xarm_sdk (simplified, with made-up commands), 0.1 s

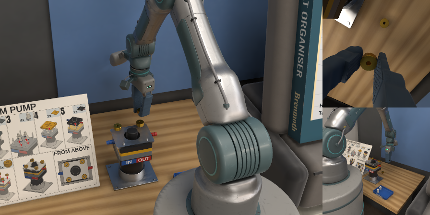R 610 67 154, -2 0 -100, 95 31 -1, 22. Base. Camera -619 366 1086, 77 -24 -59, -26 -96 5
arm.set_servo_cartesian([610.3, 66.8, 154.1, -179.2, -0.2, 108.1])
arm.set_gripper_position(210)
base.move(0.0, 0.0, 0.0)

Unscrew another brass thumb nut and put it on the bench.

arm.set_servo_cartesian([613.3, 67.9, 91.8, -179.8, 0.0, 101.1])
arm.set_gripper_position(174)
base.move(0.2, -0.1, 0.0)
